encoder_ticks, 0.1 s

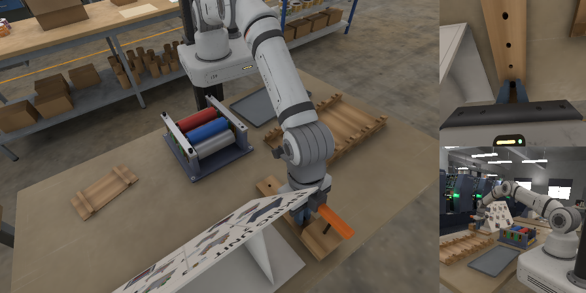R joints 5 67 51 4 51 163, 824 -50 34, 18 3 -98, -19 98 0, 13. Torso joints 568. Base. Camera 993 -272 552, -66 17 -73, 35 93 -9
2100,2813,2633,2088,2633,3899,13,568,0,0,2048

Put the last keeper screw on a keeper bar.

2100,2813,2633,2088,2632,3899,0,568,0,0,2048
